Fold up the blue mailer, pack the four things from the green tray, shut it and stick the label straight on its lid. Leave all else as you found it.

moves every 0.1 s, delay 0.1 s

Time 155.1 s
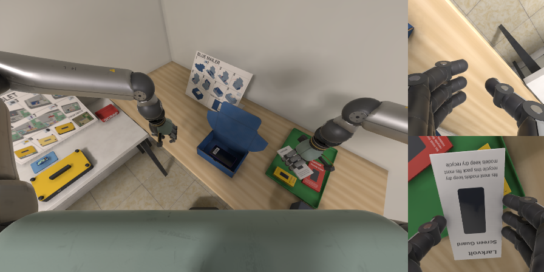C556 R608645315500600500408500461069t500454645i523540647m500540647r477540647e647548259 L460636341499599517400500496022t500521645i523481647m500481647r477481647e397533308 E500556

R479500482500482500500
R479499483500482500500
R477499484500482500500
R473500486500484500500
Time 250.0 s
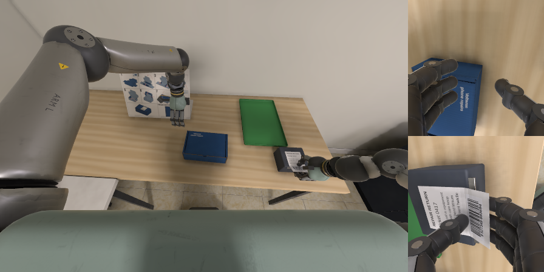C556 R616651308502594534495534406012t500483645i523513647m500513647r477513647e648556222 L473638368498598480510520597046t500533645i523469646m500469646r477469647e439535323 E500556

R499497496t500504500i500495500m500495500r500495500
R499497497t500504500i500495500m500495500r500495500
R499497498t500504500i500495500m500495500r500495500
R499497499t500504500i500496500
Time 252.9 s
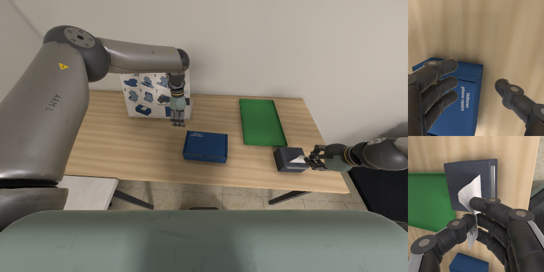C556 R614625311502593536494536407000t500490644i523502645m500505646r477502646e648554222 L474638368498598480510520597046t500533645i523469646m500469646r477469647e439535323 E500556

R468496549504501500500
R464497544504501500500
R457497535504501500500
R451498527504501499500
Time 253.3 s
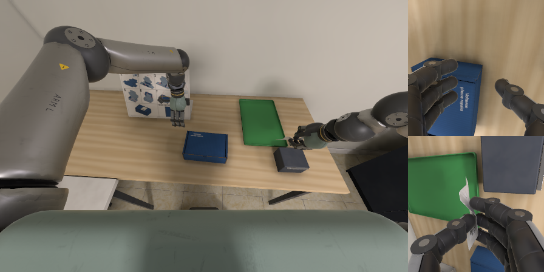C556 R603623329503592540493540409000t500490644i523502646m500505646r477502646e649549250 L473638368498598480510521597046t500533645i523469646m500469646r477469647e439535322 E500556

R446499520504500499500
R444500514504500500500e472491565
R443500511504501500500e464480564
R443500510504501500500e453467564
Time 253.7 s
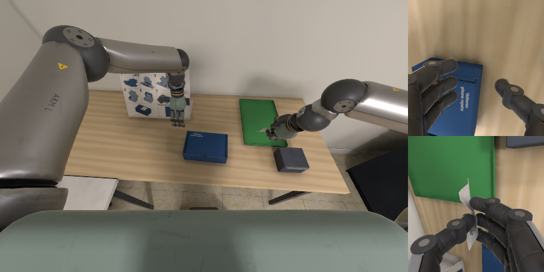C556 R578623341504589545493545411000t500490644i523502646m500505646r477502646e639546278 L474638367498598480510520597046t500533645i523469646m500469646r477469647e439535322 E500556

R442501508504500500500e443460560
R443501506504500500500e436463553
R442501502503501500500e427468547
R442503498503501500500e422475540
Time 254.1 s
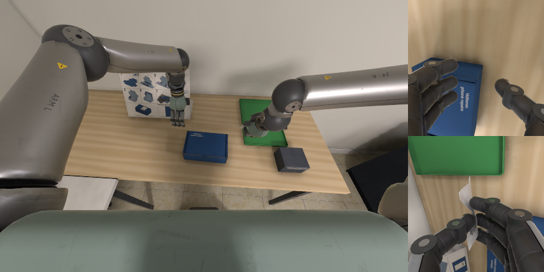C556 R554624346504586550492551414000t500490644i523502646m500505646r477502646e616530304 L474638367498598480510520597046t500533645i523469646m500469646r477469647e439535322 E500556

R442503495503500500500e418479530
R442504493503500500500e416482521
R441504492504501500500e415487513
R446503492e425493504
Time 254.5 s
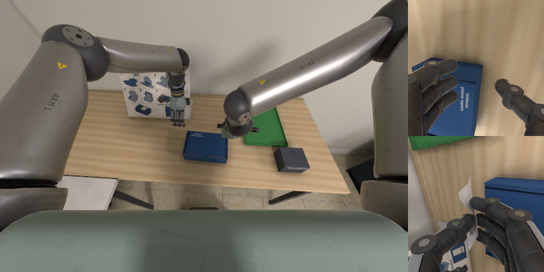C556 R528625344505584554492555417000t500490644i523502646m500505646r477502646e580520317 L474638367498598480510520597046t500533645i523469646m500469646r477469647e439534322 E500556

R466502494502500500500e455497500
hold
hold
hold
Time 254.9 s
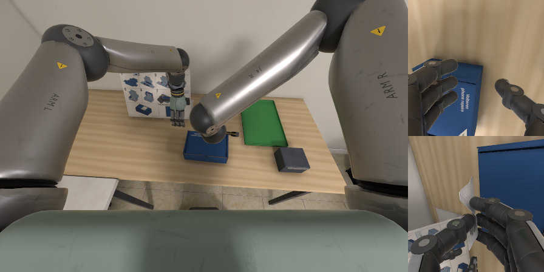C556 R514626343507582557491558419000t500490644i523502646m500505646r477502646e559517318 L474638367498598480510520597046t500533645i523469646m500469646r477469647e441534322 E500556

hold
hold
R499500499 L499500499
L499500499
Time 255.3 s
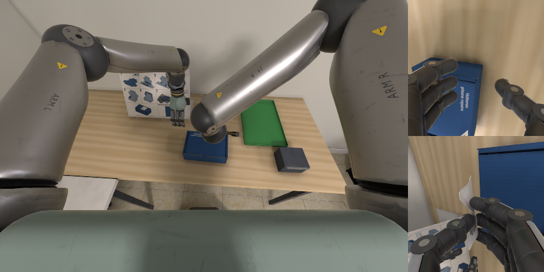C556 R514626343506582557491557419000t500490644i523502646m500505646r477502646e559517318 L474638367498598480510520597046t500533645i523469646m500469646r477469647e440535322 E500556

hold
hold
R500509497 L505500498
R500518495 L511500497
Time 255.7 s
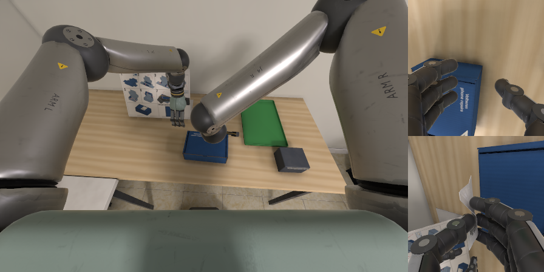C556 R514627343506582557491557419000t500490644i523502646m500505646r477501646e559517318 L474638367498598480510520597046t500533645i523469646m500469646r477469647e440535322 E500556

R500520494 L517501496
R500518494 L521502496
R500516492 L527504495
R500514490 L532505493
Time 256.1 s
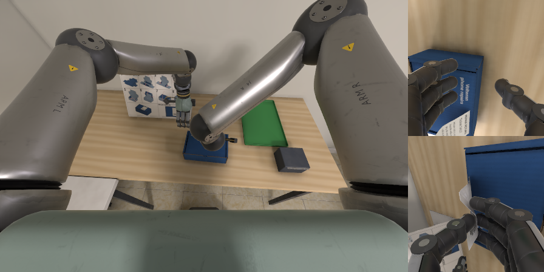C556 R513635341506582557491557419000t500490644i523502646m500505646r477501646e556524320 L480639367498598480510521597046t500533645i523469646m500469646r477469647e444536323 E500556

R499512490 L536506491
R499512490 L539507491
R499513490 L539508491
R499513491501500500500e486511500 L538509490
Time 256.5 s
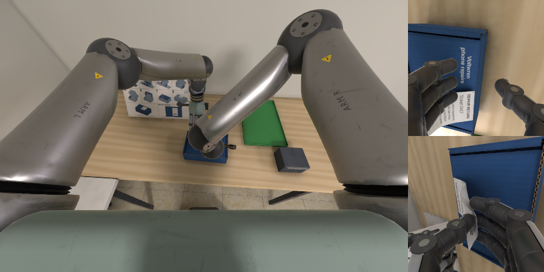C556 R513642337506582557491557419000t500490644i523502646m500505646r477501646e551529321 L498642363498598479510521597046t500533645i523469646m500469646r477469647e455540323 E500556

R499511492e488509500 L533510491
R499508494501500500500 L527511492
R500506495 L520513492
R500504496 L514513493
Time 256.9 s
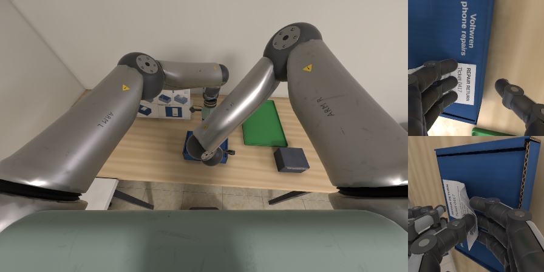C556 R513647334506581558491558419000t500490644i523502646m500505646r477502646e546533322 L512648360498598479510521597046t500533645i523469646m500469646r477469647e468546321 E500556

R499502498 L507512495
L501510498
L499509498
L499507498
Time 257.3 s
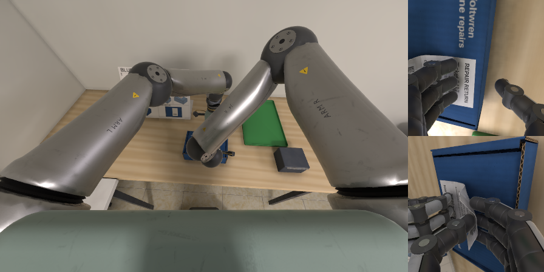C556 R513648334506581558491559419000t500490644i523502646m500505646r477502646e545535322 L514653359498598479510521597046t500533645i523469646m500469646r477469646e472550320 E500556

L499505498
hold
Lm500499501
Lr500500501
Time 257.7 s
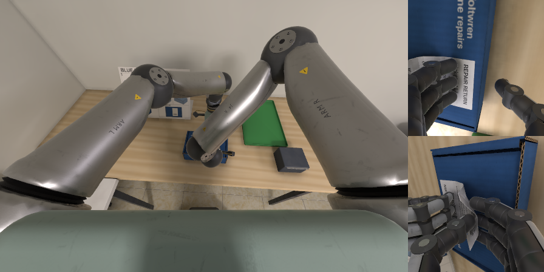C556 R512648334506581558491559419000t500490644i523502646m500505647r477502646e545535322 L514654359498598479510521597046t500533645i523469646m500469646r477469646e472551320 E500556

Rt500501500m500496499 L499504498
R500499499m500499500 L499506498
Rt500499500m500501500 L499508498
Ri500501500r500501500 L499510498i500500501
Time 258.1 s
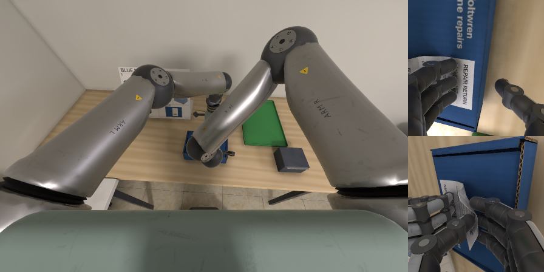C556 R513648334506581558491559419000t500490644i523502646m500505647r477502646e546535322 L514654359498598478510522597047t500533645i523469646m500469646r477469646e473551320 E500556

Rt500499500i500502500m500501500r500502500 L499512497m500500501r500501501
R500500499t500498500m500501500 L499512497
R500500498t500496500i500504500m500504500r500504500
R500500497t500493500i500509500m500510499r500509500
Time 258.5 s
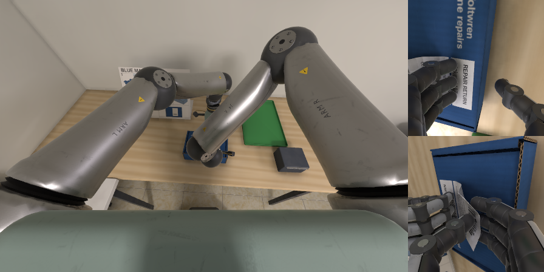C556 R513648334506581558491559419000t500489644i523503646m500506647r477503646e545535322 L514654360498597478510523597047t500533645i523469646m500469646r477468646e474552320 E500556

R499501496t500493501i500512501m500513499r500512501 Li500501501
R499501495m500512499 Lr500502501
R499500492t500498501m500510499
R499499491m500509499
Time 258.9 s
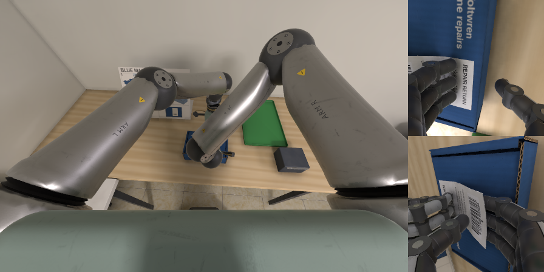C556 R513649334506581559491559420013t500483645i523513647m500514646r477513646e545536322 L514654359498597477510523597047t500533645i523468646m500468646r477468646e474552319 E500556

R498500490
R498500491m500507500r500501500 Li500503501m500502501r500504501
R499500491 Lm500503501
R499499492 Li500504501r500505501
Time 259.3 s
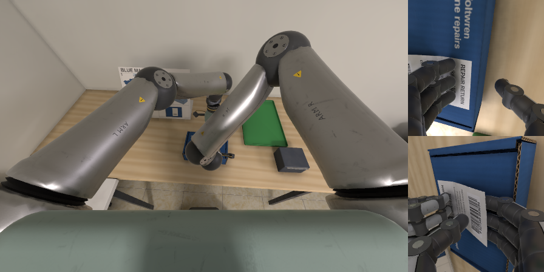C556 R512649332506581559491559420017t500482645i523516647m500516646r477515647e543536322 L514654359498597477510523597049t500533645i523467647m500467647r477467647e474552319 E500556

Rm500506501 Lm500504501
Li500505500r500506500
Rm500498501 Lm500504501r500506500
Rm500495501 Li500504500r500506500
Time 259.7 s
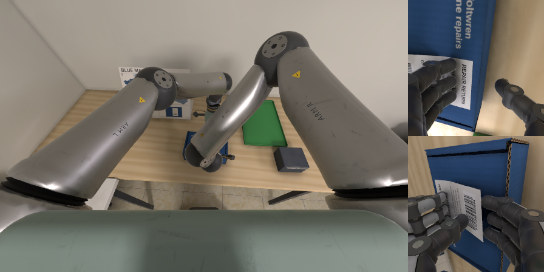C556 R512649331506581558491559420022t500482645i523516647m500522646r477516647e543537322 L514654359498597477510523597047t500533645i523468647m500468647r477468647e474552320 E500556

Rm500495500 Lm500503500
hold
R500501502
R500501503m500499500 Li500504500
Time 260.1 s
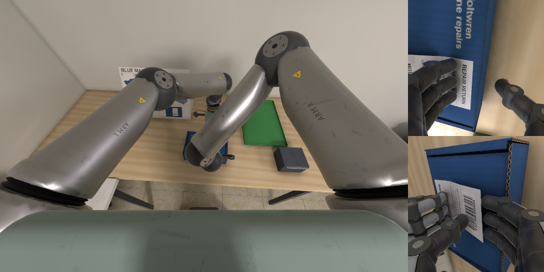C556 R512649331506581558491559419017t500482645i523516647m500517647r477516647e543537322 L514654359498597477510523597047t500533645i523469647m500469647r477468647e475552320 E500556

Lr500506500
hold
hold
R500499494t500498500i500503500m500502500r500502500 L500509500
R499497488t500494500i500506500m500506500r500506500 L500505500
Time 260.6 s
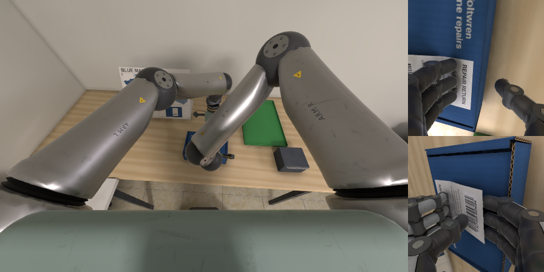C556 R512649332506581558491559419017t500482645i523516647m500516647r477516647e543537323 L514654359498597477510523597047t500533645i523469647m500469647r477468647e475553320 E500556

R499492483499499500500t500491500i500509500m500509500r500509500e488490495
R502487481497499501500t500489500i500511500m500511500r500511500e497483496 L499504500i500504499m500503500r500506499
R513483487493499505500t500490500i500510500m500510500r500510500e536477503
R525480495488499508500 Lm500503500
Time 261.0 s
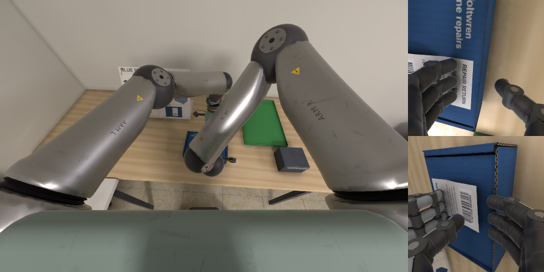C556 R512647326505582557492558419028t500476645i523522647m500522647r477522647e540533320 L514653359498597477510523597047t500533645i523469647m500469647r477469647e473551320 E500556

R532479501487498509500
R534484504487498509500 L500504501503500501500i500502500
R535489506488498508500 L499504500504500500500i500501500
R535492508489498508500 L499504499505500500500
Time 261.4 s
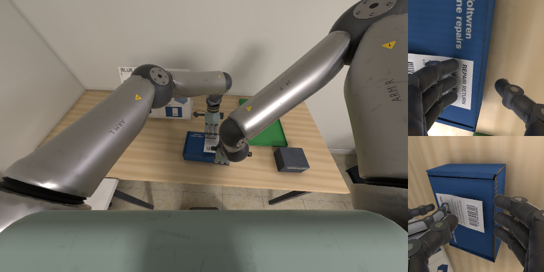C556 R524638324493591541487540409045t500468645i523530647m500531647r477530647e578523320 L514653359498598479510521597047t500533645i523471646m500469647r477469646e472551320 E500556

R539492509488498508500 L498503498510500499500i500499500
R543491510486497509500 L498502497515500499500r500505500
R546490512485497510500 L498501496520500498500m500504500e461492508
R552489513484497511500e556521445 L497499493526500498500i500498500e460494506
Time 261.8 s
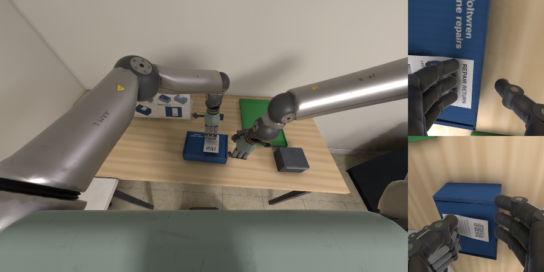C556 R541634328480595523487521403045t500468645i523530647m500531647r477531647e618526301 L514652359499600491511509599047t500533645i523471646m500469647r477470646e463547323 E500556

R549490513485497511500e540526456 L497499490530500497500m500503500
R529494507491498507500e518518478 L496499484532500497500r500502501
Re504506496 L496499478530500497500i500498501m500500501r500500501
R498499499 L495499472525500497500m500497501r500496501
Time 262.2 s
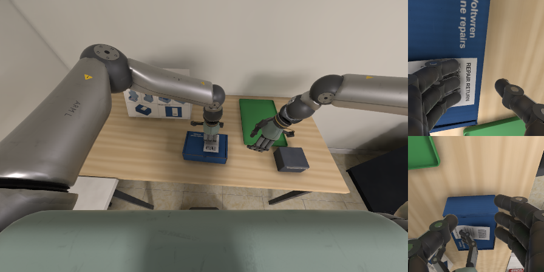C556 R560630333465594504489500401045t500468645i523530647m500531647r477531647e635534283 L513649355503595531510469594041t500533645i523472645m500474646r477476646e448543324 E500556

L495499469518500498500i500495502m500495501r500494501
L496500468510501499500i500494502m500494501r500493501
L498501471i500493501m500494501r500493501
L498502476501500500500m500494501r500493501
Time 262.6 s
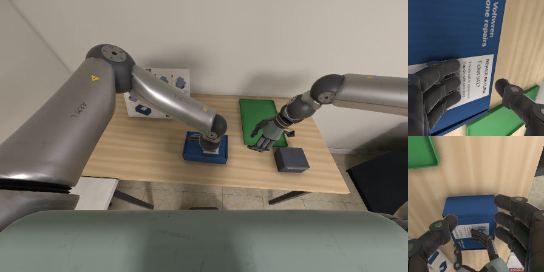C556 R560630332465594504489500401045t500468645i523530647m500531647r477531647e636535282 L513649345506584554509445583042t500533645i523472646m500473646r477474646e453543323 E500556

L500502480i500493501m500494501r500493501
L504503487m500494501r500493501
L508502497m500494501r500492501
L508502508i500493501m500493501
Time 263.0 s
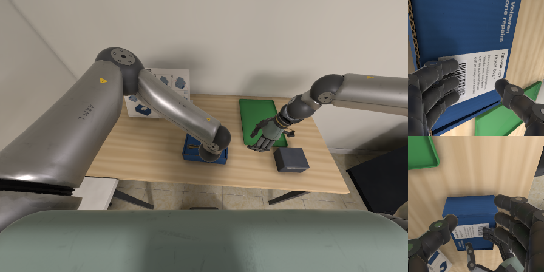C556 R560630332466594504489500401045t500468645i523530647m500531647r477531647e636535283 L513649336506583556509444582044t500533645i523470646m500471646r477472646e457544323 E500556

L506502519r500492501
L504502528
L502503532
L501503532i500497501r500495502e496500501
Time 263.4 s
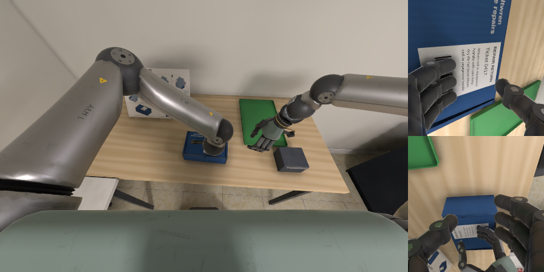C556 R560630333466594504489500401045t500468645i523530647m500531647r477531647e635535283 L516648342506583555509444583047t500533645i523467647m500468646r477468646e456544324 E500556

R499500500 L500503531
L500503529i500498501r500496502
L499503525m500497501
L495503518m500498501
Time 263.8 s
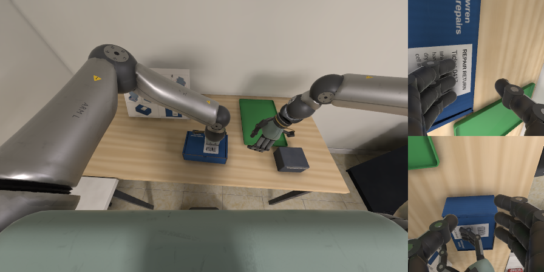C556 R560630333466594504489500401045t500468645i523530647m500531647r477531647e635535283 L517647354506583555509445583048t500533645i523467647m500467647r477468647e453543324 E500556

L491503510i500499501
L489504504m500499501r500496501
L489504497r500496501
L491504488i500499500
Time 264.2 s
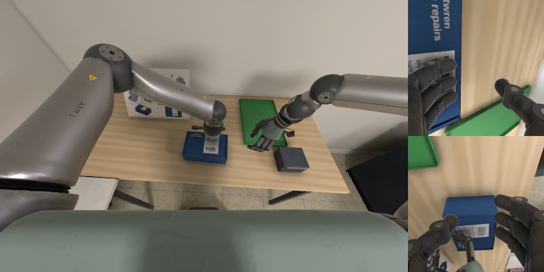C556 R560630333466594504489500401045t500468645i523530647m500531647r477531647e635535283 L516647360506583555509445583048t500533645i523468647m500468647r477468647e450543324 E500556

L493500482500500500500
L495486482497500498500
L491473485495501496500
L476471485494501495500i500501500m500501499r500501499e458476496
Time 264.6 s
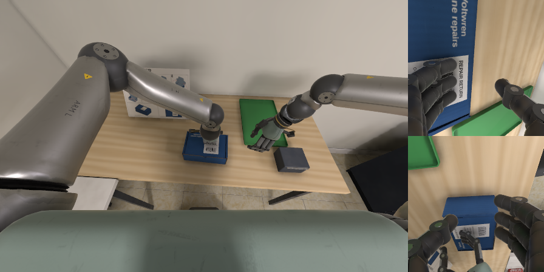C556 R560630332466594504489500401045t500468645i523530647m500531647r477531647e635535282 L513645354507584554508446584048t500533645i523468647m500468648r477466648e448541323 E500556

L459477484492501494500r500503499e440481492
L448485484491502493500m500502499r500504499e424490485
L441491485491502492500e416496475
L439493485491501492500e415501465
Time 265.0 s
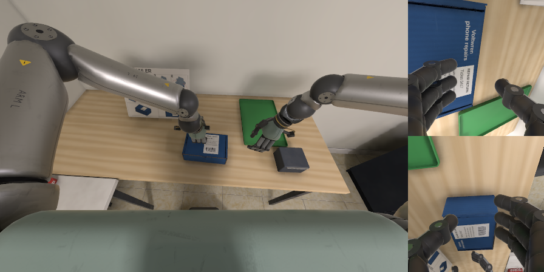C556 R560630332465594504489500401045t500468645i523530647m500531647r477531647e635535283 L501636349515588546505453588047t500533645i523468647m500468647r477467647e422533320 E500556

L440493485491501492500e420504456
L440493484491501493500e425506448
L440493485491502493500e433509442
L440493485491502492500e444510439
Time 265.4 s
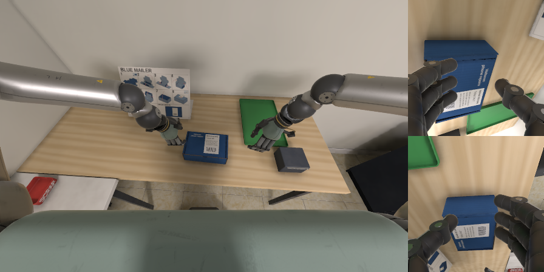C556 R560630332466594504489500401045t500468645i523530647m500531647r477531647e636535282 L472632341527591533502466594047t500533645i523469647m500469647r477469647e388534301 E500556

L447494487492501493500
L471496492
hold
hold
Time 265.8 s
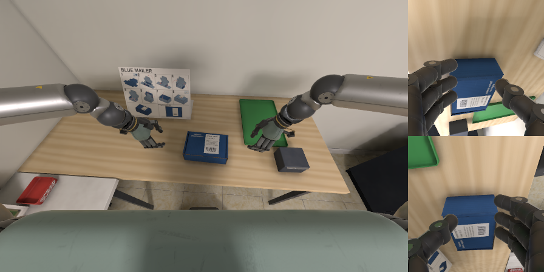C556 R561630333466594504489500401045t500468645i523530647m500531647r477531647e637535283 L452630337536590523501475597047t500533645i523469647m500469647r477469647e370538279 E500556

hold
L500499499500500500500
hold
R499498497
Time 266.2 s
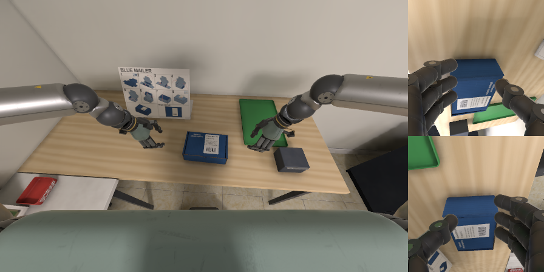C556 R560631332466594504489500401045t500468645i523530647m500531647r477531647e636535282 L452630337535591523501475597047t500533645i523469647m500469647r477469647e369538279 E500556

R499498496
R500499497
hold
hold
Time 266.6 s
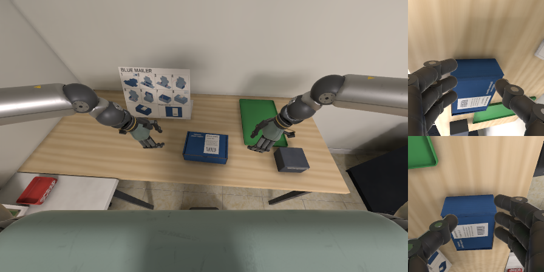C556 R560630332466594504489500401045t500468645i523530647m500531647r477531647e636535282 L452630337536591523501475597047t500533645i523469647m500469647r477469647e370538279 E500556

L500500499
hold
hold
hold
